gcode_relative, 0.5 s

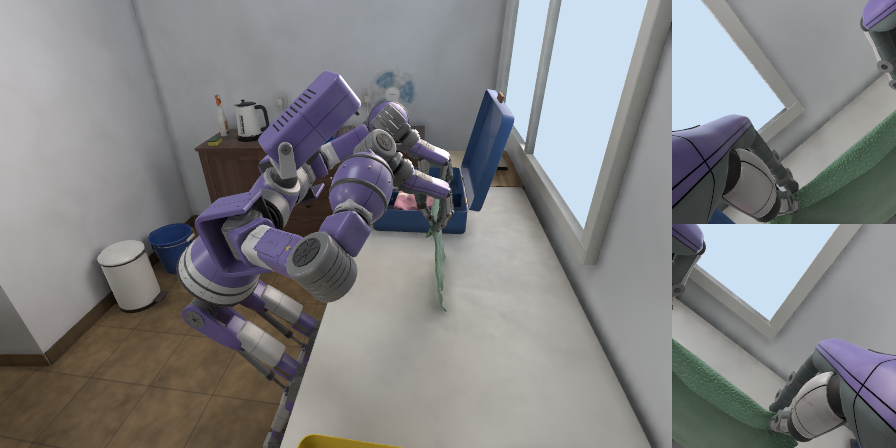R 517 -103 244, 17 -1 -99, 98 8 17, 0, tips 16 40 125, 22 53 126, 2 49 125, -13 47 121. L 520 72 244, 17 -1 -99, -98 13 -17, 0, tips 14 -36 125, 21 -51 126, 1 -50 125, -13 -47 122. Base. Camera 499 -897 690, -23 84 -49, 97 22 -7

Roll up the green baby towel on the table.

T1 G91 G1 X-24.5 Y-6.1 Z13.3 A0.2 B1.8 C1.7 S0.0
T2 G91 G1 X-28.1 Y-6.0 Z12.8 A0.2 B1.8 C1.6 S0.0
